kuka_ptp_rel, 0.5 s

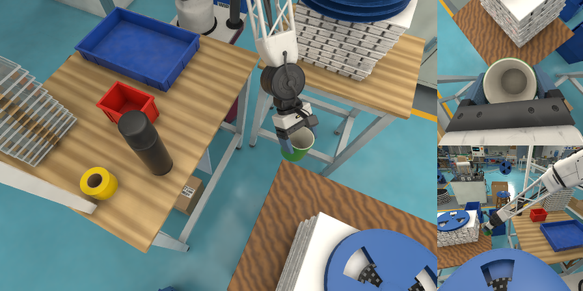R joints -49 12 25 101 -83 -7 -104, 585 689 920, 35 58 -73, 86 -51 0, 78. Camera 967 639 1555, -38 -22 -90, -45 89 -3

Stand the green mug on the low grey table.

PTP_REL {A1 -2.87, A2 10.27, A3 -2.21, A4 -7.48, A5 -9.78, A6 -10.46, A7 -2.87}
GRIP(68.0)
